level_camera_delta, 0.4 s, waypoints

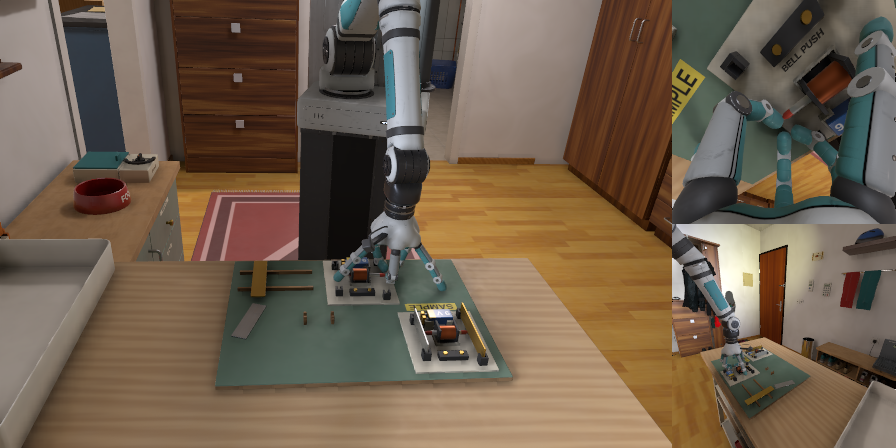R 135 601 936, -4 100 5, 4 -5 100, 15, tips 0 -15 132, 106 -34 135, 10 14 133, -9 13 133, -105 -35 135. Base. Camera 618, 2 46 89, 100 -4 0

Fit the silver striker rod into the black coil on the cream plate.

R482500498501501500499t500500500i503499498m499499499r501500499l496499496 B500500500
